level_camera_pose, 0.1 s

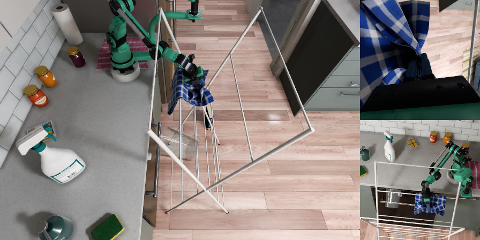R 90 638 606, 47 86 22, 88 -48 2, 6. Camera 754, 0 83 55, 100 0 0
R523659401547586522588452502006

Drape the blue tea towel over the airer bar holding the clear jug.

R522659401547585522587452502005
